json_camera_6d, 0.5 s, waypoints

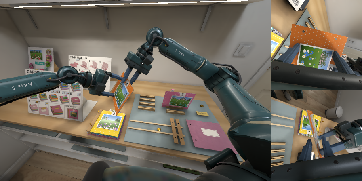R -40 -42 423, -54 77 34, -77 -29 -56, 28. L -99 -18 471, 71 18 68, 53 -77 -35, 94. Base. Camera 513, 0 -80 -61
{"right": {"position": [-0.040, -0.042, 0.423], "rotation": [0.331, 0.567, -0.755, -0.775, -0.294, -0.560], "gripper": 0.028}, "left": {"position": [-0.099, -0.018, 0.471], "rotation": [-0.460, -0.611, 0.644, 0.531, -0.771, -0.352], "gripper": 0.094}, "base": [0.000, 0.000, 0.000]}

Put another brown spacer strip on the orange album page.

{"right": {"position": [-0.006, -0.074, 0.407], "rotation": [0.395, 0.570, -0.720, -0.754, -0.247, -0.609], "gripper": 0.028}, "left": {"position": [-0.104, -0.007, 0.473], "rotation": [-0.517, -0.574, 0.635, 0.550, -0.791, -0.267], "gripper": 0.084}, "base": [0.000, 0.000, 0.000]}
